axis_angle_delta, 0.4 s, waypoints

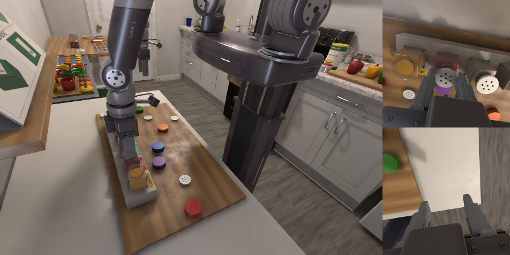R 266 -438 163, 0 0 -100, 0 -100 0, 56. L 469 92 126, 0 0 -100, -1 -100 0, 36. Base. Camera 525 525 495, -43 -71 -57, -88 47 7

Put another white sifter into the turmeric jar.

right position: 0.0 0.0 0.0
left position: 0.0 0.0 -0.1; rotation: 0.17 0.24 0.95 0.2; gripper: 4.7
base: 0.0 0.0 0.0
